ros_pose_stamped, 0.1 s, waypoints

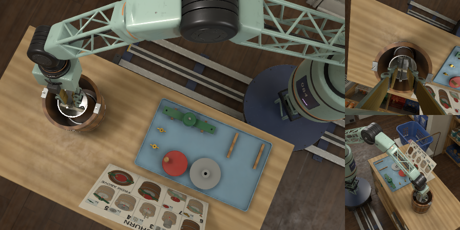R 970 -283 206, 14 21 -97, -83 55 -1, 35. Base. Camera 738 70 1506, -6 -13 -99, -93 37 1
pose: {position: {x: 0.9705, y: -0.2831, z: 0.2056}, orientation: {x: -0.470, y: 0.874, z: 0.057, w: 0.112}}
gripper: {position: 0.0350}
base: {forward: 0.0000, left: 0.0000, turn_left: 0.000}

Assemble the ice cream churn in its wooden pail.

pose: {position: {x: 0.9698, y: -0.2850, z: 0.2126}, orientation: {x: -0.468, y: 0.875, z: 0.056, w: 0.110}}
base: {forward: 0.0001, left: -0.0001, turn_left: 0.000}
